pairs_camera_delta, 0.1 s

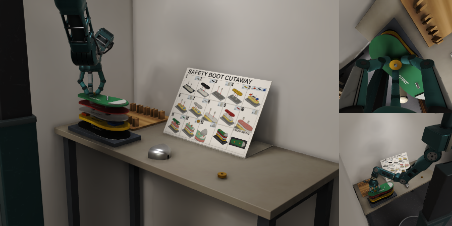R -326 -86 1896, 0 96 27, 91 11 -41, 31, tips 0 -22 151, 20 12 151, -21 12 151. Base. Camera 662, 0 -96 -27

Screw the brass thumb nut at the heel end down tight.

position x=+0 y=+0 z=+0 rotation rx=+0.1 ry=-17.2 rz=-4.4 grip=+3 thumb thumb_x=+0 thumb_y=-2 thumb_z=+0 index index_x=+0 index_y=+0 index_z=+0 middle middle_x=-1 middle_y=+0 middle_z=+0 | base forward=+0 left=+0 turn_left=+0.0
